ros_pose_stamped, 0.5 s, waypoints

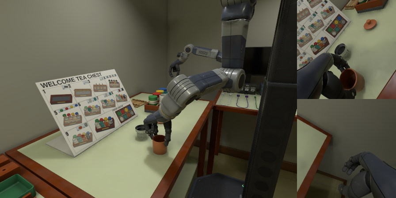R 511 -330 155, 0 0 -100, 98 -20 0, 30, tips 15 24 124, 24 70 125, 6 70 125, -10 40 66, -22 39 60. L 274 435 51, -1 0 -100, -93 37 1, 48, tips 15 -15 124, 24 -79 125, 6 -78 125, -10 -40 59, -21 -40 54. Base. Camera 47 896 368, 48 -82 -30, -87 -50 -3
right_pose: {position: {x: 0.5114, y: -0.3302, z: 0.1548}, orientation: {x: -0.774, y: -0.633, z: -0.001, w: 0.002}}
right_gripper: {position: 0.0305}
right_thumb: {thumb_x: 0.0149, thumb_y: 0.0243, thumb_z: 0.1243}
right_index: {index_x: 0.0239, index_y: 0.0698, index_z: 0.1253}
right_middle: {middle_x: 0.0060, middle_y: 0.0697, middle_z: 0.1254}
right_ring: {ring_x: -0.0098, ring_y: 0.0404, ring_z: 0.0663}
right_little: {little_x: -0.0217, little_y: 0.0391, little_z: 0.0599}
left_pose: {position: {x: 0.2737, y: 0.4355, z: 0.0508}, orientation: {x: 0.559, y: -0.829, z: -0.002, w: 0.002}}
left_gripper: {position: 0.0484}
left_thumb: {thumb_x: 0.0151, thumb_y: -0.0153, thumb_z: 0.1240}
left_index: {index_x: 0.0242, index_y: -0.0788, index_z: 0.1251}
left_middle: {middle_x: 0.0064, middle_y: -0.0785, middle_z: 0.1250}
left_ring: {ring_x: -0.0096, ring_y: -0.0403, ring_z: 0.0590}
left_little: {little_x: -0.0213, little_y: -0.0404, little_z: 0.0535}
base: {forward: 0.0000, left: 0.0000, turn_left: 0.000}

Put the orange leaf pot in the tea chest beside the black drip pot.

right_gripper: {position: 0.0306}
right_thumb: {thumb_x: 0.0150, thumb_y: 0.0239, thumb_z: 0.1244}
right_index: {index_x: 0.0242, index_y: 0.0693, index_z: 0.1255}
right_middle: {middle_x: 0.0060, middle_y: 0.0698, middle_z: 0.1254}
right_ring: {ring_x: -0.0098, ring_y: 0.0404, ring_z: 0.0664}
right_little: {little_x: -0.0215, little_y: 0.0391, little_z: 0.0600}
left_pose: {position: {x: 0.2740, y: 0.4343, z: 0.0542}, orientation: {x: 0.559, y: -0.829, z: -0.003, w: 0.002}}
left_gripper: {position: 0.0336}
left_thumb: {thumb_x: 0.0170, thumb_y: -0.0385, thumb_z: 0.1191}
left_index: {index_x: 0.0228, index_y: -0.0666, index_z: 0.1232}
left_middle: {middle_x: 0.0063, middle_y: -0.0663, middle_z: 0.1219}
left_ring: {ring_x: -0.0105, ring_y: -0.0435, ring_z: 0.0554}
left_little: {little_x: -0.0214, little_y: -0.0419, little_z: 0.0508}
base: {forward: 0.0000, left: -0.0001, turn_left: 0.000}
